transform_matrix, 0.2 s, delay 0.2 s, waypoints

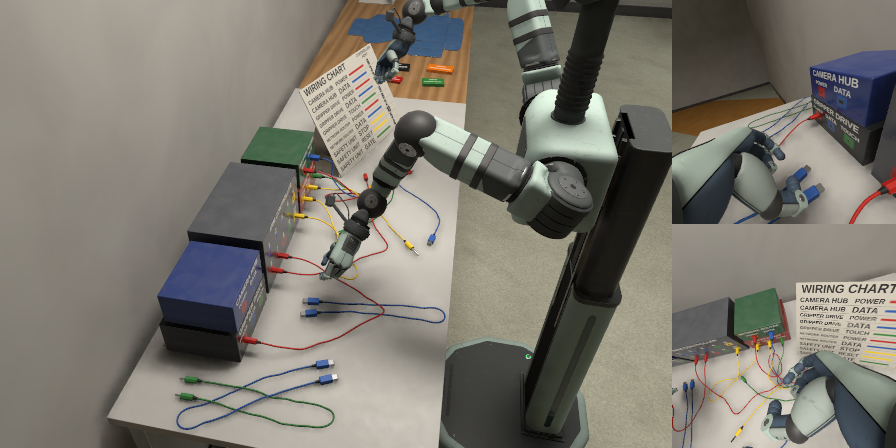R 479 -309 1156, -11 84 -53, 65 -34 -68, 15, tips 14 20 91, 14 59 91, 5 36 62, -8 34 56. L 542 199 907, 56 8 -82, 12 -99 -1, 15, tips 14 -20 90, 14 -59 91, 5 -37 62, -8 -34 56. Base. Camera 286 1123 1867, 18 -74 -65, -97 -22 -1
right matrix: 0.752 0.650 -0.112 0.479 0.419 -0.340 0.842 -0.309 0.509 -0.680 -0.528 1.156; gripper: 0.015; thumb: 0.014 0.020 0.091; index: 0.014 0.059 0.091; middle: 0.005 0.036 0.062; ring: -0.008 0.034 0.056
left matrix: 0.816 0.122 0.565 0.542 0.094 -0.992 0.079 0.199 0.570 -0.012 -0.821 0.907; gripper: 0.015; thumb: 0.014 -0.020 0.090; index: 0.014 -0.059 0.091; middle: 0.005 -0.037 0.062; ring: -0.008 -0.034 0.056
base: 0.000 0.000 0.000

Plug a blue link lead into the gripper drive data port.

right matrix: 0.755 0.647 -0.104 0.480 0.413 -0.345 0.843 -0.309 0.510 -0.679 -0.528 1.156; thumb: 0.014 0.020 0.090; index: 0.014 0.059 0.092; middle: 0.006 0.036 0.062
left matrix: 0.815 0.122 0.566 0.543 0.093 -0.993 0.079 0.203 0.571 -0.012 -0.821 0.871
base: 0.000 -0.001 0.000
